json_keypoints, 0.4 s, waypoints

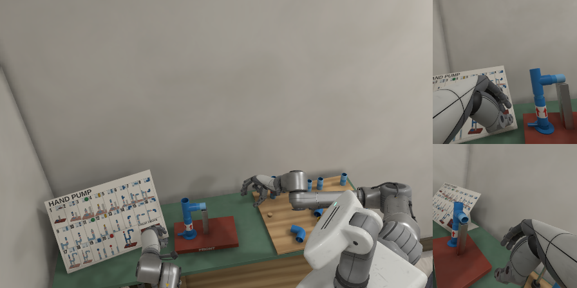R 686 -261 172, 27 38 -88, 96 -1 29, 48, tips 13 18 134, 26 83 135, 7 83 135, -11 43 71. L 767 102 139, 37 -58 -72, -86 9 -51, 12, tips 16 -37 134, 26 -64 135, 6 -65 135, -11 -44 71. Base. Camera -209 504 1300, 67 -46 -58, -60 -80 -6
{"right": {"points": [653.5, -306.8, 278.2, 653.6, -261.2, 162.0, 719.0, -261.7, 182.0], "thumb": [13.3, 18.5, 134.0], "index": [26.0, 82.7, 135.3], "middle": [7.0, 83.4, 134.9], "ring": [-10.8, 43.4, 71.3]}, "left": {"points": [722.2, 172.1, 226.4, 753.0, 103.7, 131.3, 780.3, 101.0, 147.5], "thumb": [16.3, -36.6, 134.1], "index": [25.5, -64.4, 135.5], "middle": [6.4, -65.0, 135.2], "ring": [-10.7, -43.7, 71.0]}, "base": [0.0, 0.0, 0.000]}

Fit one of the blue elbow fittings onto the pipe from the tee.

{"right": {"points": [662.9, -326.4, 287.5, 634.3, -329.1, 166.1, 698.0, -305.6, 169.6], "thumb": [13.5, 18.8, 134.0], "ring": [-10.7, 43.4, 70.8]}, "left": {"points": [722.2, 172.4, 226.5, 752.8, 104.0, 131.3, 780.3, 101.3, 147.6], "thumb": [16.1, -36.4, 134.1], "index": [25.5, -64.5, 135.5], "middle": [6.4, -65.1, 135.3], "ring": [-10.7, -43.6, 70.3]}}
